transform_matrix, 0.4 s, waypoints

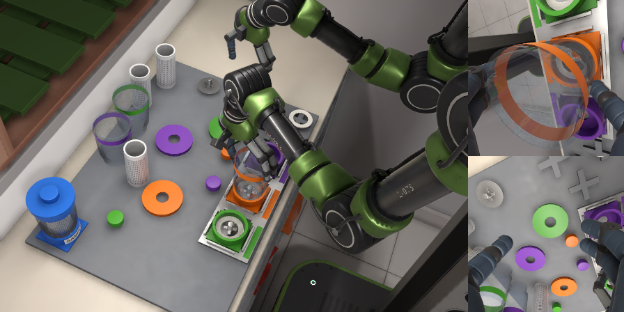R 522 -222 1019, 0 0 -100, -96 29 0, 72, tips 0 -45 145, 12 44 146, -12 44 147. L 404 -2 934, -46 17 -87, 82 -30 -49, 93, tips 0 55 145, 12 -55 146, -12 -55 146. Base. Camera 233 692 1918, 18 -57 -80, -91 -41 9
right matrix: -0.291 -0.957 0.003 0.522 -0.957 0.291 0.000 -0.222 -0.001 -0.003 -1.000 1.019; gripper: 0.072; thumb: 0.000 -0.045 0.145; index: 0.012 0.044 0.146; middle: -0.012 0.044 0.147
left matrix: 0.340 0.818 -0.464 0.404 0.940 -0.297 0.166 -0.002 -0.002 -0.493 -0.870 0.934; gripper: 0.093; thumb: 0.000 0.055 0.145; index: 0.012 -0.055 0.146; middle: -0.012 -0.055 0.146
base: 0.000 0.000 0.000

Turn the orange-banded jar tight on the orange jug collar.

right index: 0.012 0.045 0.146; middle: -0.012 0.045 0.147
left matrix: 0.268 0.834 -0.482 0.403 0.963 -0.230 0.138 -0.001 0.004 -0.502 -0.865 0.934; gripper: 0.096; thumb: 0.000 0.058 0.145; index: 0.012 -0.057 0.146; middle: -0.012 -0.057 0.146
